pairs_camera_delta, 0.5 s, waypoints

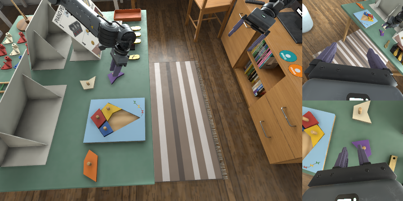R -191 -151 811, -40 62 67, -45 -77 45, 32. L 386 -259 674, -65 71 27, -68 -70 22, 94. Camera 1494, -2 -49 -87

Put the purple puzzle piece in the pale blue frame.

R: position x=-4 y=-28 z=+37 rotation rx=+0.0 ry=+2.7 rz=+3.8 | L: position x=+0 y=+0 z=+0 rotation rx=+0.0 ry=+0.0 rz=-0.1
